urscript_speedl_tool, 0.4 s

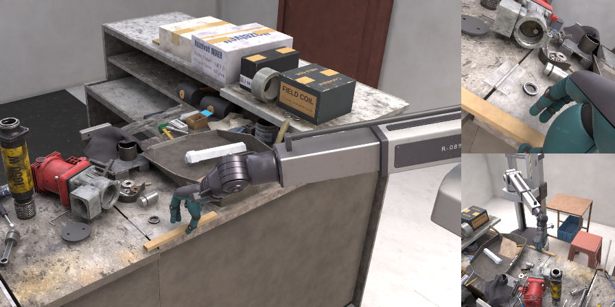R -91 818 1064, -18 98 -8, -66 -6 75, 37, tips 15 22 122, 24 73 123, 6 74 123, -8 31 78, -18 32 71. Camera 850, 2 50 87, 100 -4 0

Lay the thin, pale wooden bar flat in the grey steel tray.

speedl(in_tool([-0.005, -0.001, 0.033, 0.00, 0.00, 0.00]), a=5)
rq_move(179)
set_thumb([0.000, 0.008, -0.002])
set_index([0.000, -0.005, -0.001])
set_middle([0.000, -0.004, -0.001])
set_ring([0.000, 0.001, -0.002])
set_little([0.000, 0.001, -0.002])
